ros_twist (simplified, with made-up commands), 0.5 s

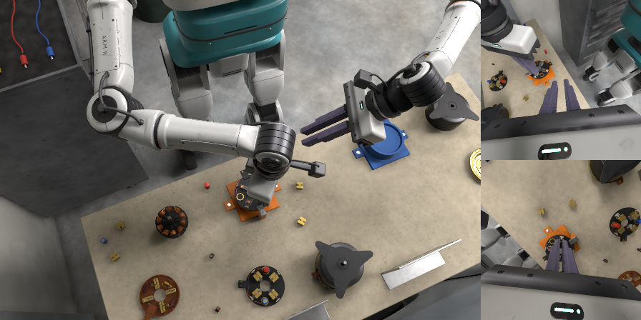R 510 -60 928, 0 0 -100, 77 -64 0, 7. L 438 62 1002, -17 -62 -77, -96 27 0, 17. Base. Camera 747 -206 1788, -35 13 -93, 30 95 1

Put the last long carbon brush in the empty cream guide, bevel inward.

right_twist: {linear: {x: -0.001, y: -0.002, z: -0.029}, angular: {x: 0.00, y: 0.00, z: 0.00}}
right_gripper: {position: 0.000}
left_twist: {linear: {x: 0.000, y: 0.000, z: 0.000}, angular: {x: 0.00, y: 0.00, z: 0.00}}
left_gripper: {position: 0.017}
cmd_vel: {linear: {x: 0.000, y: 0.000}, angular: {z: 0.000}}
